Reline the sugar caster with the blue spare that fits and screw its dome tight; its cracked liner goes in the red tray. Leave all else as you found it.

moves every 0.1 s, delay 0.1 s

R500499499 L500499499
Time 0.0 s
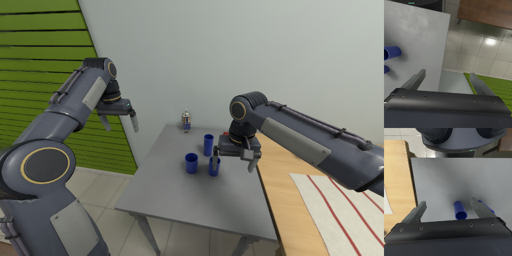C534 R535593322500600500400500507110e577541256 L428578359500600500400500507110e430547286

R500498499 L500498499
R500494499e500494500 L500494499e500495500
R500488499e500488500 L501488499e500488500
R500483499e500482500 L501482499e500482500
R501479499e500480500 L500478499e500480501
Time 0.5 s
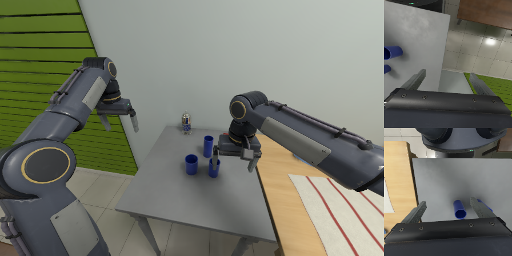C534 R535592322500600500400500507110e577542256 L428577359500600500400500507110e430548286

R501474499e500478501 L500473499e501479502
R500472499e500478501 L500472499e501479503
R500475499e500478501 L500475499e501478501
R500477499e499478500 L500477499e501478501
R500479499e500478500 L501478499e500478500
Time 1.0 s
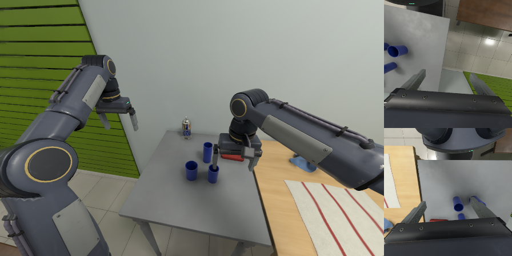C534 R535591322500600500400500507110e577542256 L428576359500600500400500507110e431548287

R500477499e500478500 L501477499e500479501
R501478499e500478500 L500478499e500478500
R500478499e500478500 L500478499e500478500
R500478499e500478501 L501478498e500478500
R500477499e500478501 L501477499e500478500
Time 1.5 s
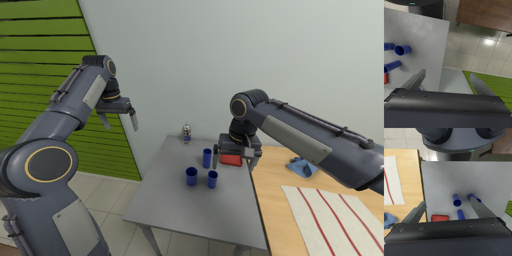C534 R535591322500600500400500507110e577542256 L428576359500600500400500507110e431548287

R501478499e500478500 L500477499e500478500
R501477499e500478500 L500476499e500478501
R500478499e500478500 L500478499e500478500
R500477499e500478500 L500478499e500478501
R500477499e500478500 L500477499e500478500
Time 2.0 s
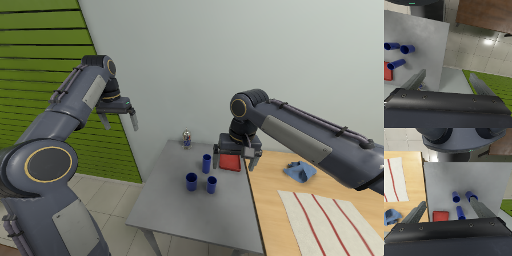C534 R535591322500600500400500507110e577542256 L428576359500600500400500507110e431548287

R500478499e500478500 L500477499e500478500
R500481498e500479500 L501480498e500478499
R500483499e500478500 L501483499e499477498
R501489499e500484500 L500489499e499484498
R501494499 L500494499
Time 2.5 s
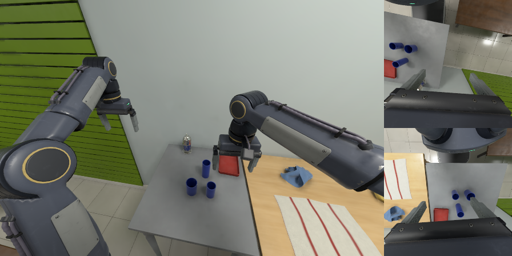C534 R535593322500600500400500507110e577542256 L428577359500600500400500507110e430548286

hold
hold
hold
hold
R501501499500502500480 L504503502499496499480
R502504500500505500500 L508509507497490498500
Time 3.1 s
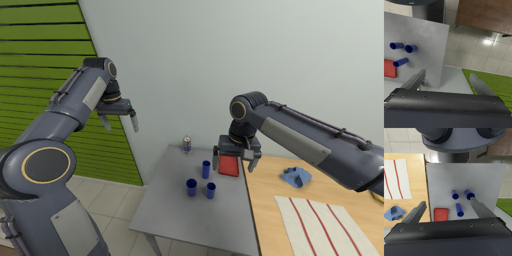C534 R535593322500600500400500507110e577541256 L428577359500600500400500507110e430547286

R503508501500509500500 L515519514494481496500
R504511501500512500500 L521526521492474495500
R504513502500513500500 L524530525490469494500
R504512502501514500500 L526531526490467493500
R504513501501514500500 L526532527490467493500
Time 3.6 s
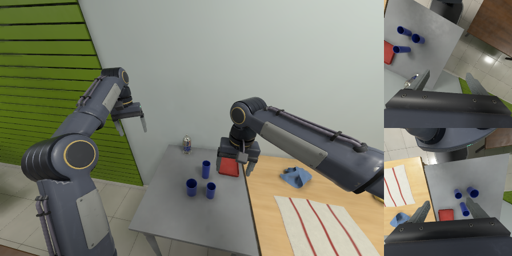C534 R537597323500600500403500523090e577541256 L436588368509599490404506471090e434553299

R505512500500514500500 L526531527490467493500
R505512501500514500500 L527531527490468493500
R504513502500514500500 L527531528491468492500
R504513501500514500500 L526529528492469489500
R504512501500514500500 L526528528493470487500
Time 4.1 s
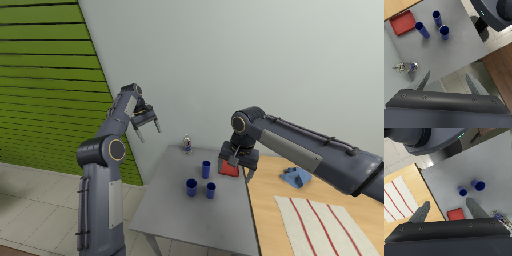C534 R539605324500600500412500547090e577541256 L450605383530594483438506422090e438568316

R504512501500514500500 L526527528496471485500
R505513502501514500500 L527527529498471483500
R505513502501514500500 L525524529500472480500
R504512501500514500500 L525523530501473479500
R504513502500514500500 L524523531503473477500
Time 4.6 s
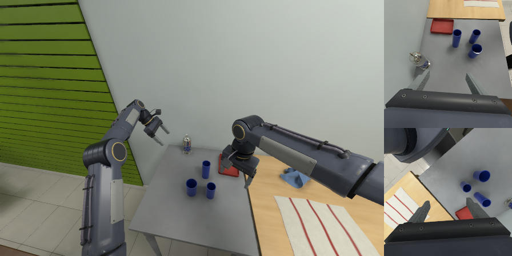C534 R541612326500600500427500568090e577541257 L464620398560580500488509401090e433574320

R505513502500514500500 L524521530504474477500
R505513502500514500500 L523520530504474477500
R504512501500513500500 L522520530505474477500
R504513501500514500500 L520524529505474477500
R505513501501514500500 L516527525505476479500
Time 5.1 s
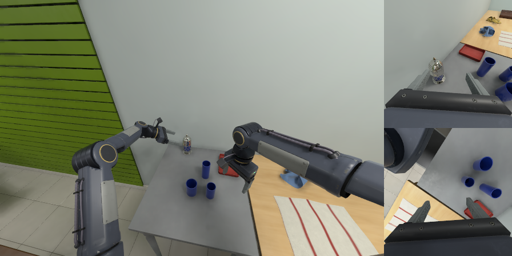C534 R543619327500600500447500585090e576541259 L476632415579549536538507408090e425577319

R505513502501514500500 L510534518505481484500
R504512502500514500500 L504540509506486489500
R504513502500514500500 L501543504506490492500
R504512501500513500500 L500537501506493494500
R504509500500510500500 L500527499504495496500
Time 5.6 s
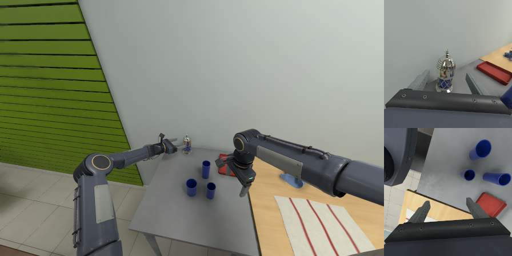C534 R545626329500600500470500595090e576542261 L481650424574523564565500424090e413597323

R502506500500507500500 L500516499503497498500
L501506499501499499500
R501501499501502500500 L501502499
hold
L501499499501500500500
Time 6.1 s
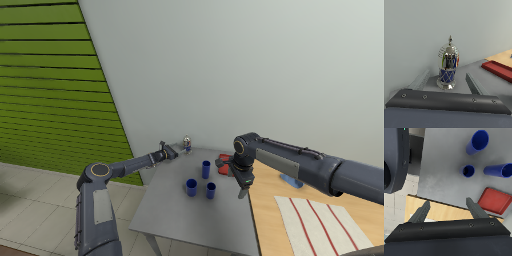C534 R546629329500600500481500598090e576542262 L481659424571518568569500428090e409608324

R500499499 L500499499
hold
hold
hold
L501498498
R501499498 L501497498
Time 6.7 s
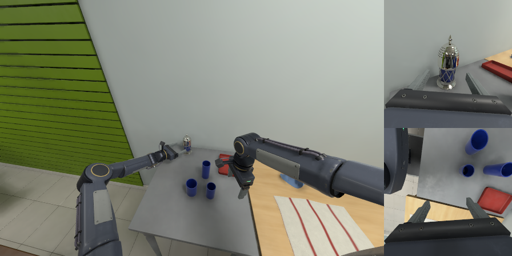C534 R547629329500600500481500598090e576542262 L481659424571517568569500428090e409609324

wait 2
R500499499
hold
L502500500
L504502502
L509504507
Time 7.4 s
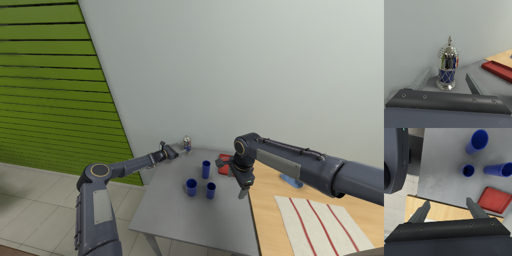C534 R547629329500600500481500598090e576542261 L481659424571517568569500428090e409609324

L514507512
L518509516
L518511517499499500500
L518510517
L516509515
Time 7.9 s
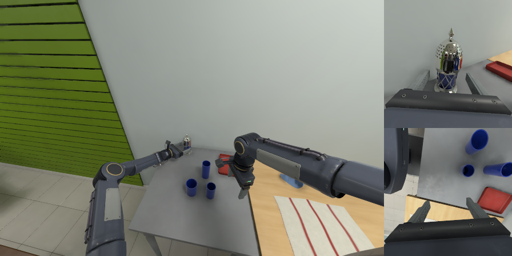C534 R547629329500600501481500598090e576542261 L489664432571518568569500428090e417614329

L513507512500500500495
L508504507
L504501503
L501500501
L501499500500500500495
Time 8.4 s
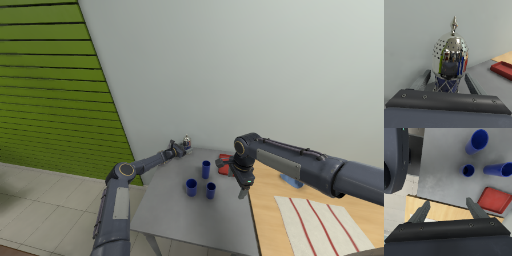C534 R547629329500600501481500598090e576542261 L494667437571518568569499428085e426618333

hold
L500499498501500500495
hold
L500499499500500500495
hold
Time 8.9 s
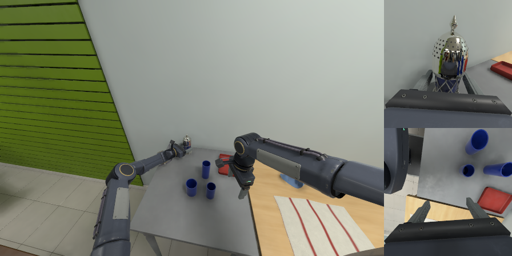C534 R547629329500600500481500598090e576542261 L494667437571517568569500428070e426619333

L500499499500500500495
hold
L500499499500500500495
hold
L500498499500500500495
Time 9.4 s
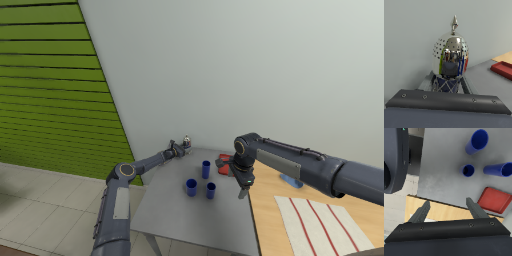C534 R547629329500600500481500598090e576542261 L494667437571517568569500428060e426619333

hold
L500499499500500500495
hold
L500499499500500500495
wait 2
L500494498
L499490496
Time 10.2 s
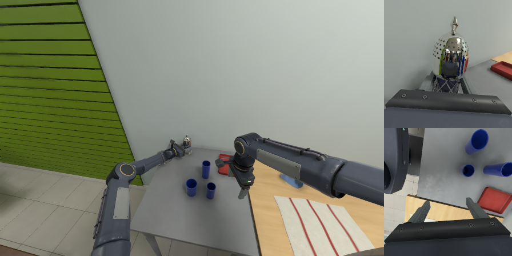C534 R547629329500600500481500598090e576542261 L494667437571518568569500428057e426619333

L496489484501501500500
L492492470501502500500
L488495460500503500500
L489496457500505499500
L489498455501505499500
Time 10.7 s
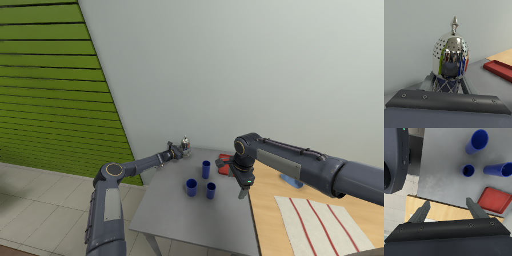C534 R547629329500600500481500598090e576542261 L491664427572518567568500426057e415614328

R499500500 L489499456501505500500
R494500501500501500500 L488499455500505500500
R485500503500502500500 L488498454500505500500
R471500506500505500500 L489498455500504499500
R459501509500507501500 L489498455500504499500
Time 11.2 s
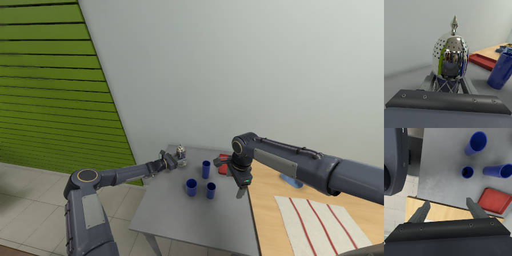C534 R544629330500600500483500599090e575542263 L485664404578518561562500421057e399610317

R451501511500508501500 L489498455500505500500
R449501512500508500500 L489498455501505500500
R449501512500509500500 L489499456501504500500
R448502513500509500500 L489499455500504499500
R448501513501509501500 L489498455500505499500
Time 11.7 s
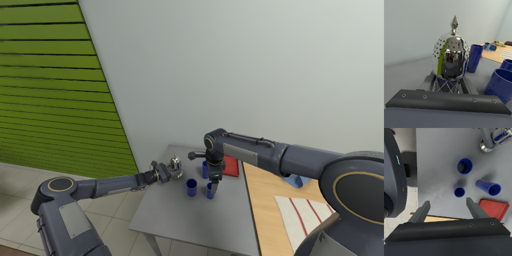C534 R519629336500600500497501600090e563543276 L479664381582518555556500417057e388605304

R448501512501509501500 L489498455500505500500
R448501512500509501500 L489498455501505500500
R449501512500508500500 L489500457501504500500e489492477
R449501513501508500500 L491502463500504499500e490496480
R449501512501509501500 L494504471e494498487
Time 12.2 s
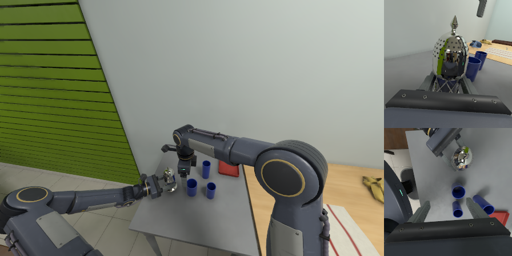C534 R492630343500600499513501599090e543549288 L473664359585517549550501413057e381599292

R451503512500509501500 L497506483500502500500e497502494
R455506511500510501500 L500506494
R470516507500511500500 L501504499
R486527503501512500500
R496535501501514501500
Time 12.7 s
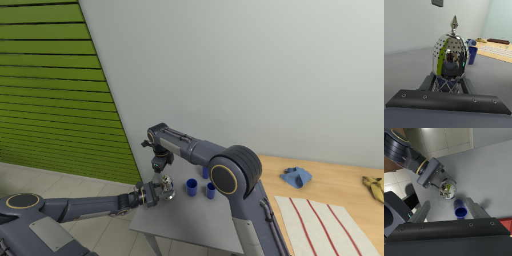C534 R468634349500600499531501595090e524560295 L471667351587517546547500412057e380600288

R500536499501514501500e495508507
R501533499500513501500
R501529499500511500500
R501521499500508500500e489506499
R501512498500504500500e490503496
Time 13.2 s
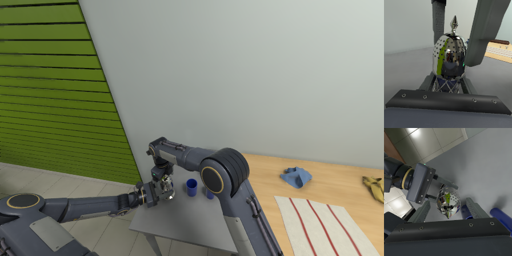C534 R467652349500600499552501585090e520565299 L471667351587517546547500412057e379600288

R501505498501502500500e493501496
R501501499e495500497
Re497500498
hold
hold
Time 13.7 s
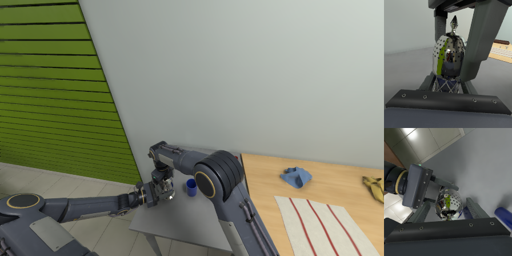C534 R467656349500600500556500583090e516565297 L471667351587517547547500412057e379600288

R501499499
R501500499500500500495
R503503499
R504505499e496501499
R504504499e496501498
hold
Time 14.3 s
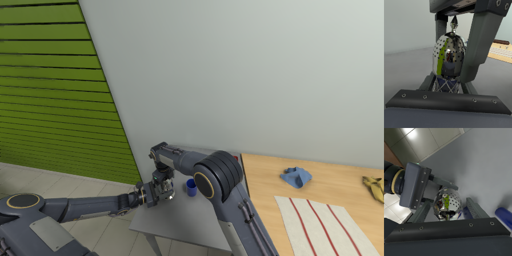C534 R468657349500600500556500583090e516566297 L471667351587517547547500412057e379600288

hold
hold
R500499499500501500495
hold
R501499499500500500495
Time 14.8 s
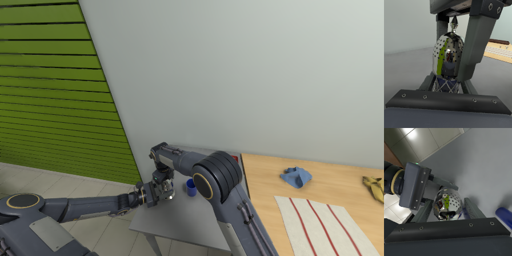C534 R467657349500600500556500583080e515566296 L471667351587517547547500412057e379600288

hold
R501499499500500501495
hold
R501499499500500500495
hold
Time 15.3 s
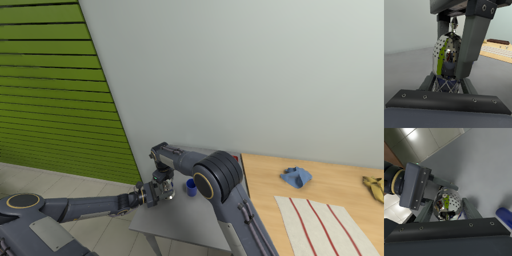C534 R468657349499600500556501583067e516565296 L471667351587517547547500412057e379600288

R501499499500500500495
hold
R501499499500500500495
R501499499500496500500
R501499499500477500504
R501499499500456500500
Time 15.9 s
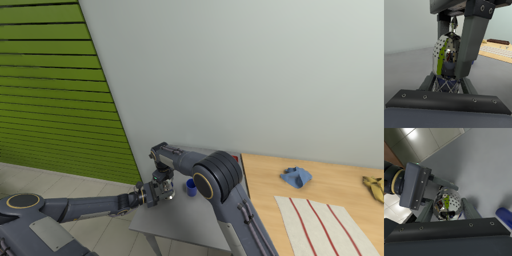C534 R468657349500600500555501583066e516566296 L471667351587517547547500412057e379600288

R501499499500445500500
R501499499500443501500
R501499498500443501500
R501499498500444501500
R501499498500442500500
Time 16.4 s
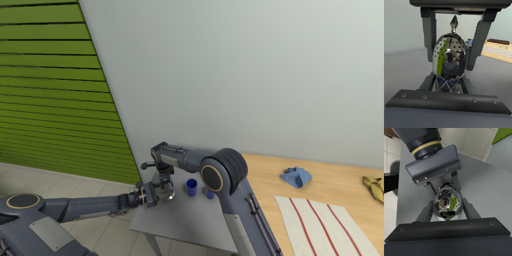C534 R468657349500600500468500595066e521567301 L471667351587517547547500412057e379600288

R501499498500444500500
R501499498500443500500e513508514
R501499499499444501500
R501499499499443501500 L501500499500500500504
R501499498500444501500
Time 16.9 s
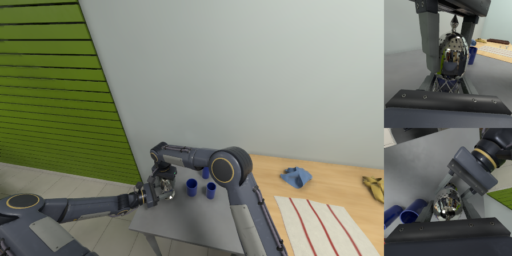C534 R468657349500600500402500521066e527570307 L471667351587517547547500412057e379600288

R501499498500444500500
R501499498500443500500 L500500499
R501499499499444501500
R501499499499444501500
R501499499499443501500
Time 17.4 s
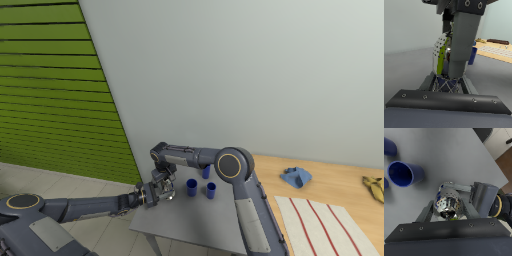C534 R468657349500600500431500427066e532573311 L471667351587517546547500412057e379600288

R501499498500442500500e509512511
R501499498499444500500
R501499499499444500500
R501499499499444500500
R501499499499443500500
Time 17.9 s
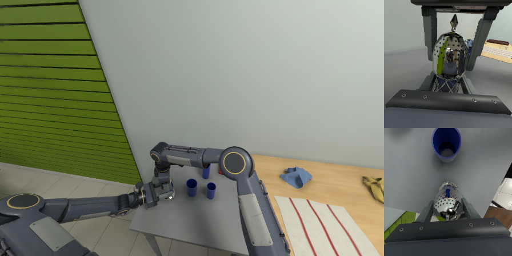C534 R467657349500600500526500404066e536578316 L471667351587517546547500412057e379600288

R502499499499443500500
R502499499500443500500
R502499499500443500500e505513508
R501499499500444500500
R501499499500443500500
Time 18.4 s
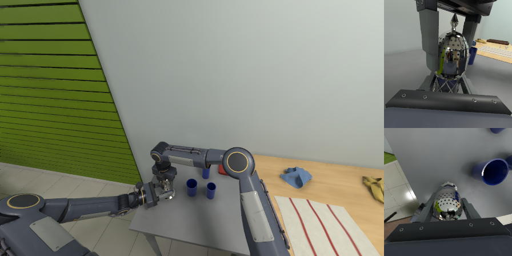C534 R467657349499600500596501473066e539583319 L471667351587517546547500412057e379600288

R501499499500443500500
R501499499500444500500
R501499499500445500500e503512506
R501499499500455500500
R501499499500467500511
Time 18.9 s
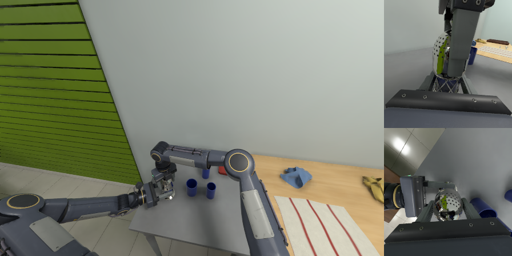C534 R467657349500600500573500568066e541588322 L471667351587517546547500412057e379600288

R501499499500482500500
hold
hold
hold
hold
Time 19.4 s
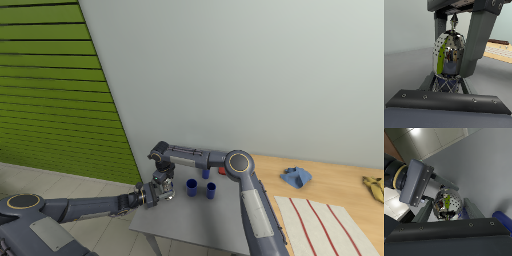C534 R468657349500600499549501587077e541590323 L471667351587517546547500412057e379600288

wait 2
R501499499500523500500
R501499499500545500500
R500499499500555500500e497493496
R500500499500557500500
R501499499500557500500
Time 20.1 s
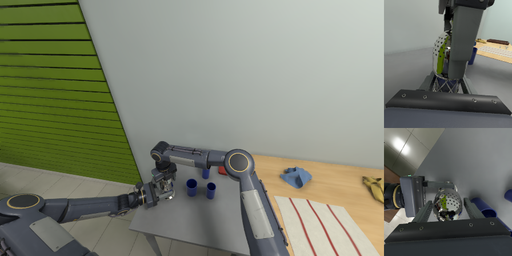C534 R467657349500600499586501552077e540587322 L471667351587517546547500412057e379600288

R501498499500557500500
R501499499500557499500e495492495
R501499499500557499500
R501500499500556500500
R501499499500558500500
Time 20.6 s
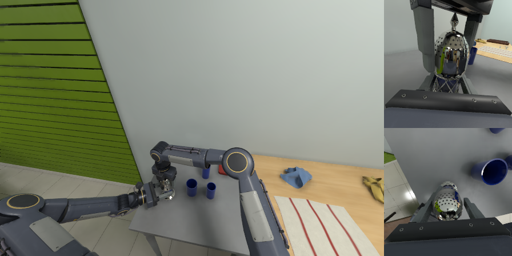C534 R467657349500600499589500454077e538582319 L471667351587517546547500412057e379600288

R501499499500556500500e495493495
R501499500500557500500
R501500499500556500500
R500499499500556500500
R501499499500557500500
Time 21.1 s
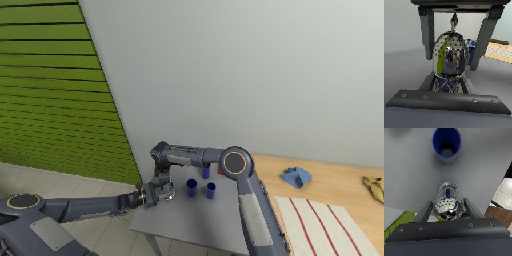C534 R467657349500600500506500400077e535577315 L471667351587517546547500412057e379600288

R501499499500558500500
R501499499500558500500e492494493
R501499499499557500500
R501499499499556500500
R501499499500556500500
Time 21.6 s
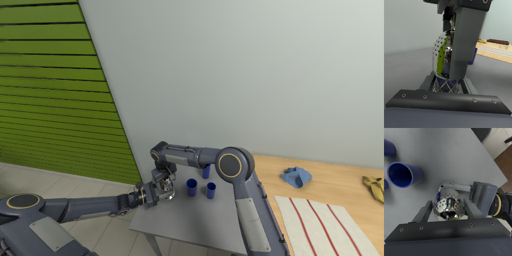C534 R468656349500600500417499444077e531573311 L471667351587517546547500412057e379600288

R500499499500557500500
R501499499500556500500
R501499499500557500500
R501499499500557500500e490495492
R501499499500556500500
